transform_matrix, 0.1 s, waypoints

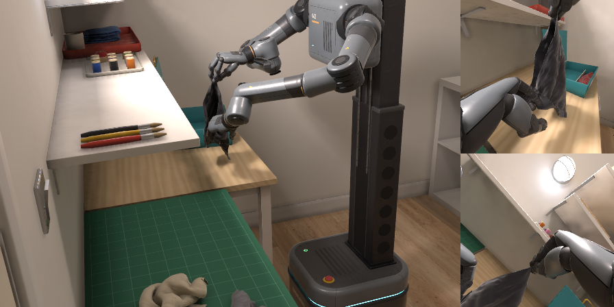R 542 -10 1128, 61 -15 -78, 80 9 60, 0, tips 15 42 124, 24 49 124, 6 50 124, -13 47 121. L 539 74 944, -33 -49 -81, -75 65 -9, 28, tips 17 -25 124, 26 -69 125, 6 -69 125, -15 -69 121. Base. Camera 970 1757 1581, -24 -90 -38, -96 28 -6
right matrix: 0.019 0.795 0.606 0.542 0.984 0.091 -0.151 -0.010 -0.176 0.599 -0.781 1.128; gripper: 0.000; thumb: 0.015 0.042 0.124; index: 0.024 0.049 0.124; middle: 0.006 0.050 0.124; ring: -0.013 0.047 0.121
left matrix: -0.573 -0.752 -0.326 0.539 -0.577 0.653 -0.491 0.074 0.582 -0.094 -0.808 0.944; gripper: 0.028; thumb: 0.017 -0.025 0.124; index: 0.026 -0.069 0.125; middle: 0.006 -0.069 0.125; ring: -0.015 -0.069 0.121
base: 0.000 0.000 0.000

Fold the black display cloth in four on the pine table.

right matrix: 0.025 0.794 0.608 0.542 0.985 0.084 -0.151 -0.010 -0.171 0.602 -0.780 1.128; thumb: 0.020 0.071 0.112; index: 0.022 0.034 0.117; middle: 0.006 0.041 0.121
left matrix: -0.545 -0.771 -0.331 0.539 -0.582 0.631 -0.513 0.079 0.604 -0.087 -0.792 0.945; gripper: 0.032; thumb: 0.017 -0.023 0.124; index: 0.026 -0.071 0.125; middle: 0.006 -0.071 0.125; ring: -0.015 -0.071 0.121
